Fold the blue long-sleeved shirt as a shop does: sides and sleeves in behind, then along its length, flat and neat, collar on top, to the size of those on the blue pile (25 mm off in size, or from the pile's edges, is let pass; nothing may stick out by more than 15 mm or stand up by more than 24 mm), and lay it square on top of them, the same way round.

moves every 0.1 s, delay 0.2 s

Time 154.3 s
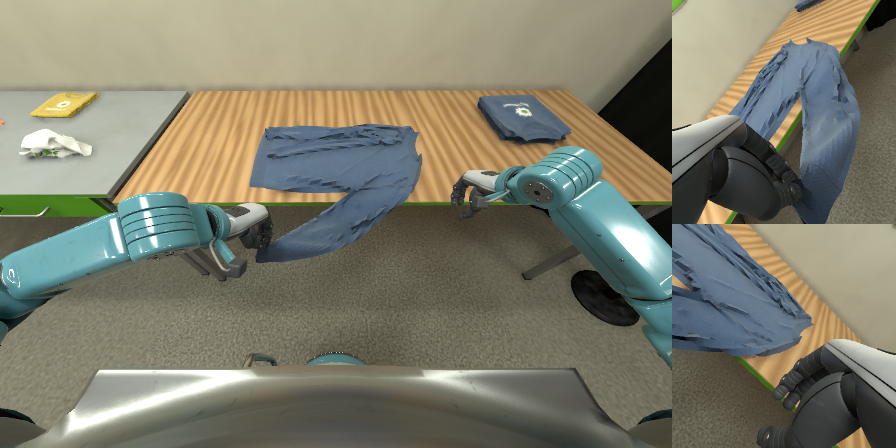C555 R577605339500600500499500600030t515524625i521569626m504569626e619579260 L463603314500600499466499406000t516456623i519443625m504449623e385572272 E500555

hold
hold
hold
hold
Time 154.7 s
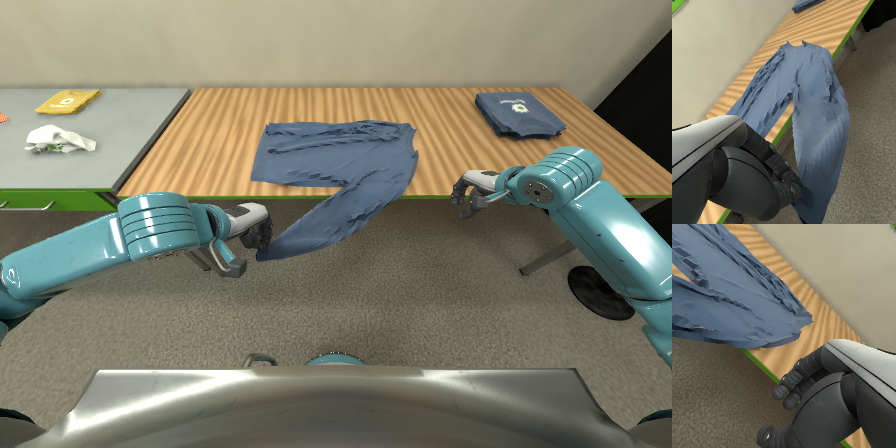C555 R577605339500600500499500600030t515524625i521569626m504569626e619579259 L463603313500600499466499406000t516456622i519443625m504449623e385572271 E500555

hold
hold
hold
hold
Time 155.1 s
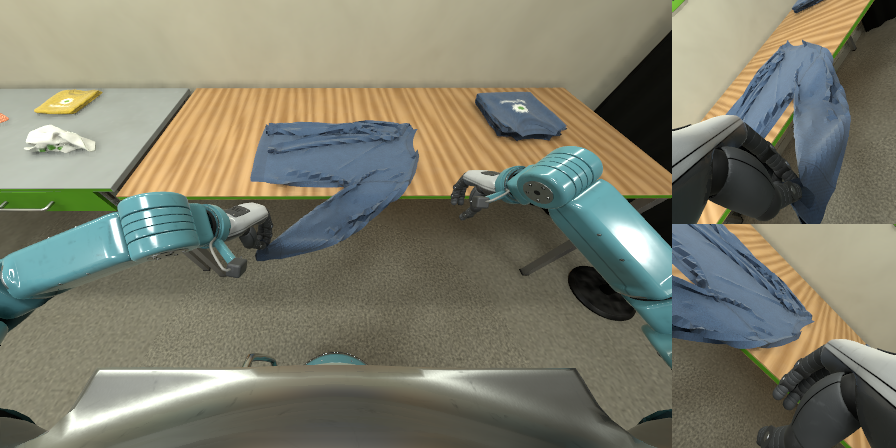C555 R577605339500600500499500600030t515524625i521569626m504569626e619579259 L463603314500600499466499406000t516456623i519443625m504449623e385572271 E500555

hold
hold
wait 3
L499494503500499500500
L497487507500498500500
